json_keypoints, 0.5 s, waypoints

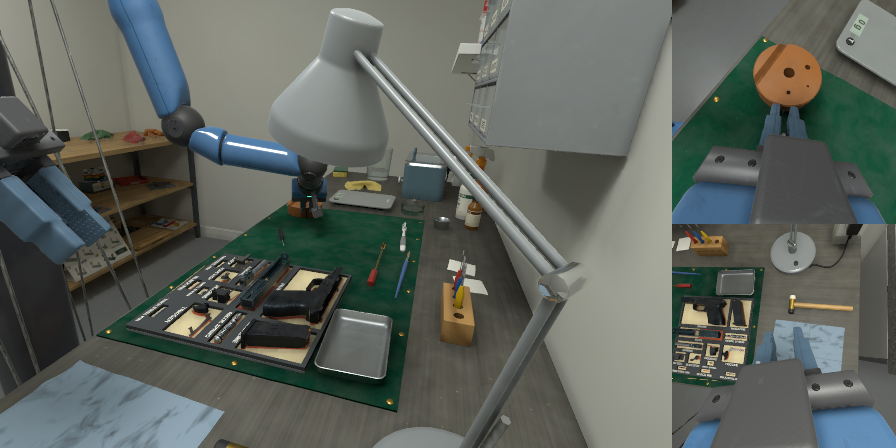R 468 -306 241, 62 15 -77, 24 -97 0, 27. L 420 453 45, -28 65 -71, 92 39 0, 13. Base. Camera 765 -539 374, -23 91 -34, 96 26 5
{"right": {"points": [392.8, -324.3, 333.2, 461.8, -282.8, 241.2, 473.2, -328.9, 241.2]}, "left": {"points": [453.6, 375.0, 129.5, 435.4, 459.6, 44.8, 405.0, 446.6, 44.8]}, "base": [0.0, 0.0, 0.000]}

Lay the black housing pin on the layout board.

{"right": {"points": [392.9, -324.4, 333.2, 462.0, -282.8, 241.2, 473.3, -328.9, 241.1]}, "left": {"points": [453.9, 374.0, 105.5, 435.6, 458.6, 20.7, 405.2, 445.5, 20.8]}, "base": [0.0, 0.1, 0.000]}
